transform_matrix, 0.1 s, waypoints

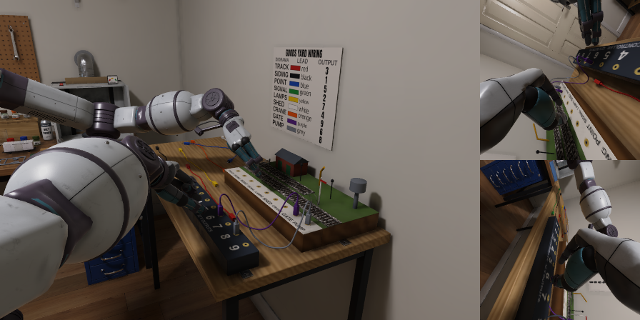R 627 -149 88, 70 -2 -72, 16 98 13, 17, tips 21 32 154, 23 84 155, 9 55 92. L 831 -74 110, 43 -36 -83, 29 92 -25, 9, tips 21 -37 153, 24 -79 155, 8 -54 93. Base. Camera 417 -832 445, 41 85 -33, 90 -43 1
right matrix: -0.697 0.163 0.698 0.627 0.210 0.978 -0.019 -0.149 -0.686 0.133 -0.716 0.088; gripper: 0.017; thumb: 0.021 0.032 0.154; index: 0.023 0.084 0.155; middle: 0.009 0.055 0.092
left matrix: -0.858 0.289 0.426 0.831 0.133 0.924 -0.359 -0.074 -0.497 -0.251 -0.831 0.110; gripper: 0.009; thumb: 0.021 -0.037 0.153; index: 0.024 -0.079 0.155; middle: 0.008 -0.054 0.093
base: 0.000 0.000 0.000

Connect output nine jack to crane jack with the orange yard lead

right matrix: -0.697 0.161 0.699 0.620 0.202 0.979 -0.024 -0.141 -0.688 0.125 -0.715 0.103; index: 0.022 0.085 0.155; middle: 0.009 0.054 0.092
left matrix: -0.907 -0.010 0.422 0.829 -0.095 0.979 -0.180 -0.018 -0.411 -0.203 -0.889 0.121; thumb: 0.022 -0.036 0.153; index: 0.023 -0.079 0.155
base: 0.001 0.001 -0.001
